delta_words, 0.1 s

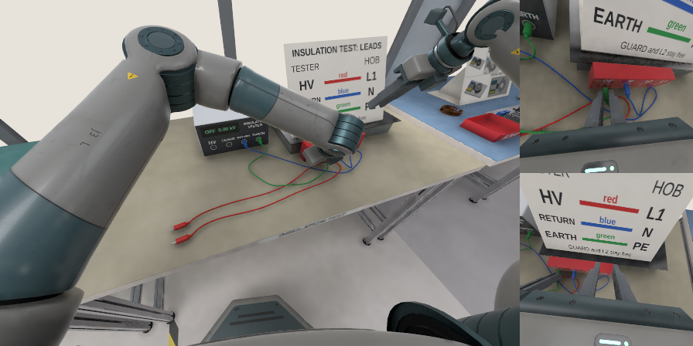R 371 248 534, -16 83 53, 95 0 30, 30. L 205 405 458, 15 77 62, 87 -40 29, 13. Base. Camera 453, 0 73 68, 100 0 0

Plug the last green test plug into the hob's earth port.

R right 0 L left 3 away 8 tipaway 0 close 13 B500500500
